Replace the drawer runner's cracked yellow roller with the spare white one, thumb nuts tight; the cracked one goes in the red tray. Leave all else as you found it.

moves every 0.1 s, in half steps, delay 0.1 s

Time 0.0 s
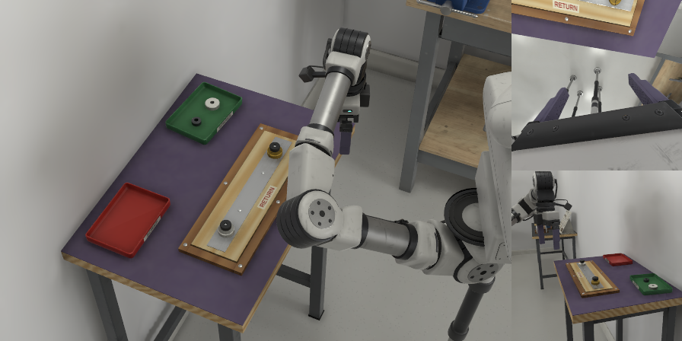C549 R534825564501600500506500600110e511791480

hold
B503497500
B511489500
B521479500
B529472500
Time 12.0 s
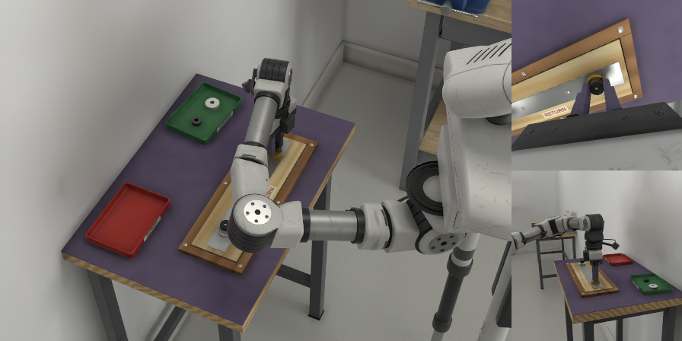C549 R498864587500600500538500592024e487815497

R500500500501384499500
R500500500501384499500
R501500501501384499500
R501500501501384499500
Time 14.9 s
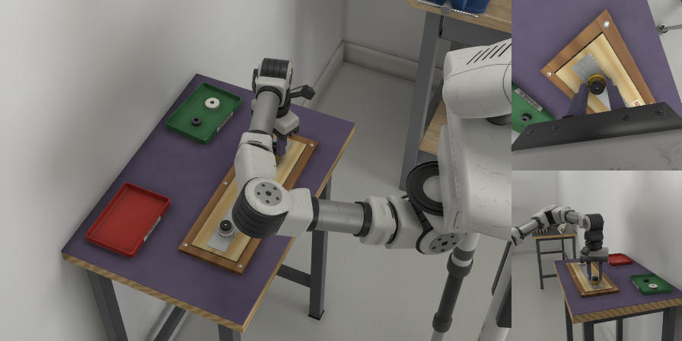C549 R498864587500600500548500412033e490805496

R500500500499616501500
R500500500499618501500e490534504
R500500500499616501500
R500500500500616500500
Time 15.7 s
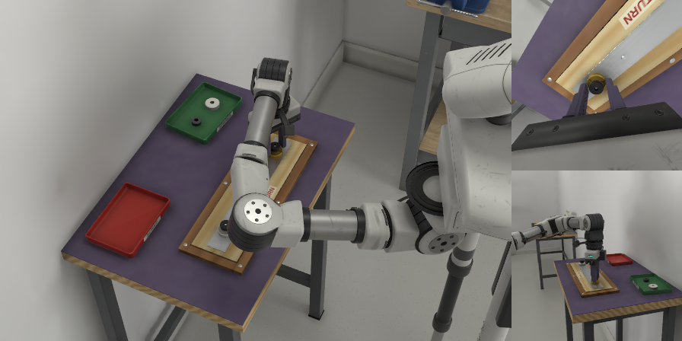C549 R498864588500600500407500464033e486818498

R500502500500616500500e501494499
R500500500499618501500
R500498500499618501500
R500500500500616500500e500504503
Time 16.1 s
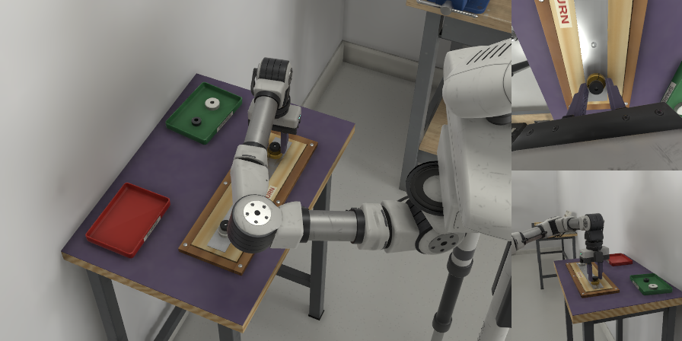C549 R498864587500600500412500548033e486819498

R500500500500616500500e503486497
R501500499499616501500
R500500500499616501500
R500502500499616501500e500500500
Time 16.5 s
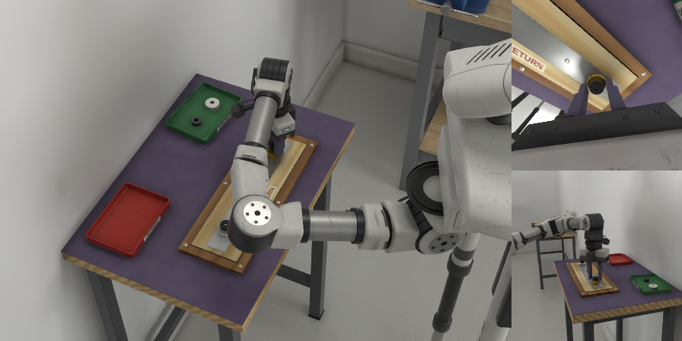C549 R498864587500600500478500598033e486819498

R500500500500616500500e503486497
R500498500499616501500
R497500500499616501500
R500502500499616501500e500500500
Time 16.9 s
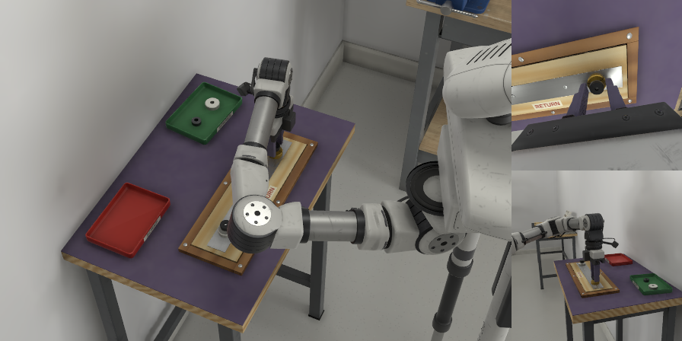C549 R498864587500600500559500581033e486819498

R500500500500608500479e503486497
R500498500500570500500
R500500500
hold
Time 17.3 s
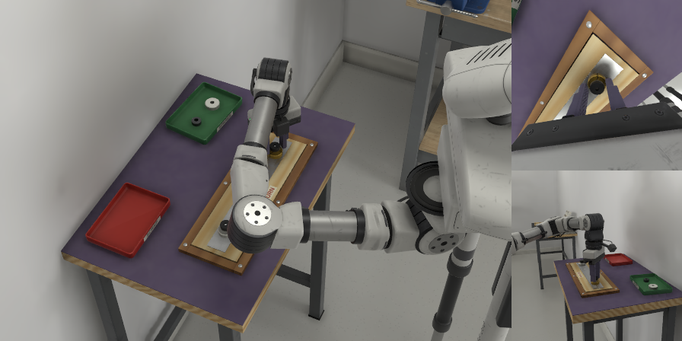C549 R498864587500600500591500541033e486818498

hold
hold
hold
hold
R500500500500454500500
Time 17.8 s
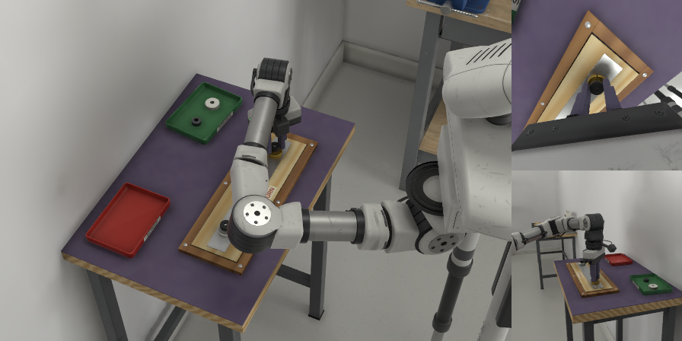C549 R498864587500600500591500541024e486818498

R500500500500406500500
R500500500500386500500
R500500500501384499500
R500500500501384499500
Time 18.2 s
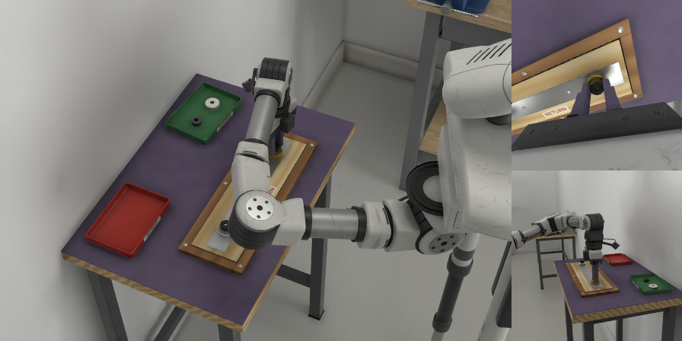C549 R498864587500600500538500592024e488812497

R501500501501384499500
R501500501501384499500
R501500501501382499500
R501500501503382500500
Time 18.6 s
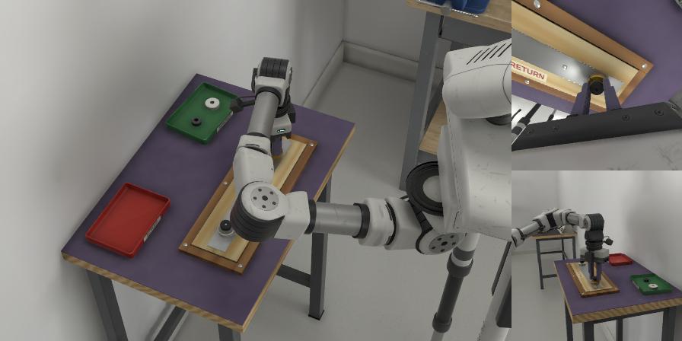C549 R498864587500600499455501589024e490805497

R500500500503384500500e504490496
R500500500503384500500e499504496
R500500500503384500500
R499500501503384500500e499504496
